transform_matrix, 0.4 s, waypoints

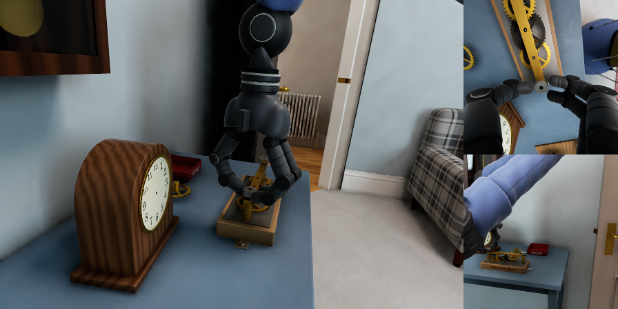R 584 -12 82, 1 0 -100, -99 15 -1, 24, tips 0 -24 159, 15 23 160, -15 22 160. Base. Camera 443 401 299, 38 -87 -32, -91 -42 7
matrix: -0.151 -0.988 0.006 0.584 -0.989 0.151 0.001 -0.012 -0.001 -0.006 -1.000 0.082; gripper: 0.024; thumb: 0.000 -0.024 0.159; index: 0.015 0.023 0.160; middle: -0.015 0.022 0.160
base: 0.000 0.000 0.000

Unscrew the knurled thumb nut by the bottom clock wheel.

matrix: -0.807 -0.591 0.003 0.584 -0.591 0.807 0.000 -0.013 -0.003 -0.002 -1.000 0.082; index: 0.015 0.023 0.161; middle: -0.015 0.023 0.160
